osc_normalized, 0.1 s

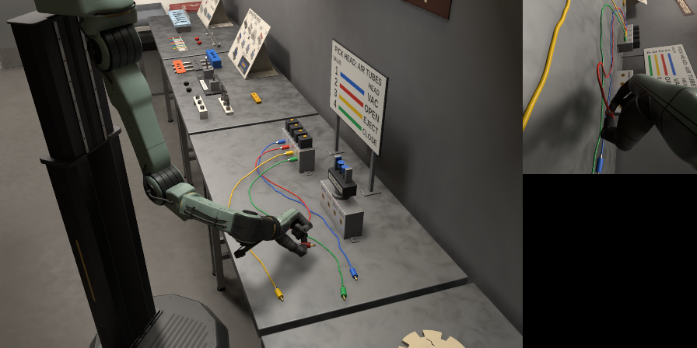R 625 6 926, 66 25 -71, -27 96 9, 3, tips 22 40 128, 25 69 131, 8 54 76, -14 52 67. Base. Camera 956 -1050 1862, -34 77 -53, 92 38 -4

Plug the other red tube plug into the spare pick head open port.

[-0.040, 0.090, 0.006, 0.022, 0.012, 0.110, 1.00, 0.000, 0.000, 0.000, 0.000, 0.000, 0.000, 0.000, 0.000, 0.000, 0.000, 0.000, 0.000, 0.000, 0.000, 0.000]
